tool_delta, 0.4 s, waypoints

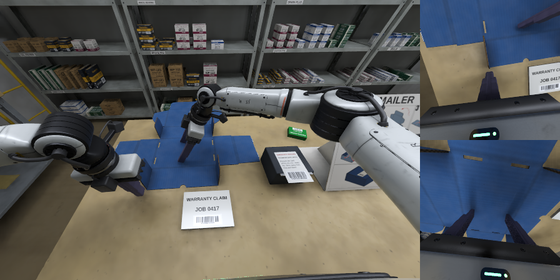R -112 434 372, -43 90 -2, 6 0 -100, 92. L -216 414 188, 6 99 9, 100 -7 6, 0. Base. Camera 452, 0 71 70, 100 0 0

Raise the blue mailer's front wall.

R506502512500501500501 L512500500499500500501 B499500500
